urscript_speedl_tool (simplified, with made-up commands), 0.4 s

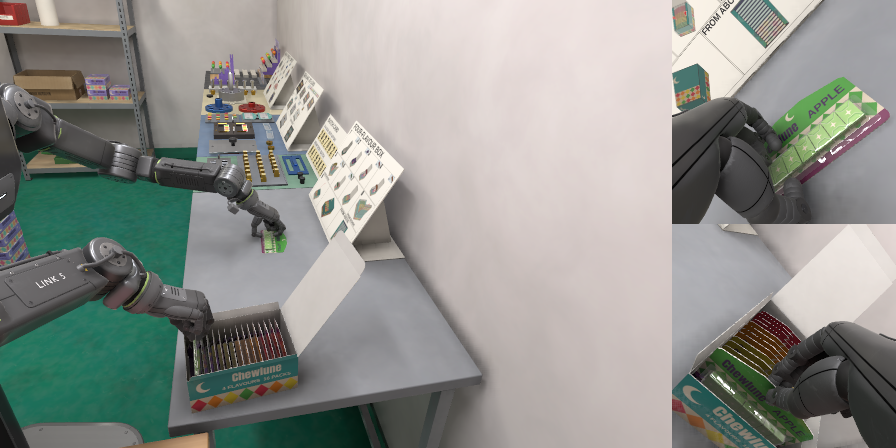R -208 530 541, 12 99 1, 91 -11 40, 0, tips 13 35 104, 20 45 105, 7 43 105, -9 36 47, -18 36 42. L -157 645 1055, 0 100 0, -98 0 -18, 18, tips 14 -18 90, 14 -60 91, 6 -37 62, -8 -34 56, -18 -33 50. Base. Camera 643, 3 49 87, 100 -6 0

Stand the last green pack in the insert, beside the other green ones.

right: speedl(in_tool([-0.002, -0.001, 0.031, 0.05, 0.00, -0.05]), a=5)
right: rq_move(255)
right: set_thumb([0.000, 0.000, 0.000])
right: set_index([0.000, 0.000, 0.000])
right: set_middle([0.000, 0.000, 0.000])
right: set_ring([0.000, 0.000, 0.000])
right: set_little([0.000, 0.000, 0.000])
left: speedl(in_tool([0.000, 0.000, 0.000, 0.00, 0.00, 0.00]), a=5)
left: rq_move(220)
left: set_thumb([0.000, -0.005, 0.000])
left: set_index([0.001, 0.014, -0.001])
left: set_middle([0.000, 0.000, 0.000])
left: set_ring([0.000, 0.000, 0.000])
left: set_little([0.000, 0.000, 0.000])
set_base([0.000, 0.000, 0.000])
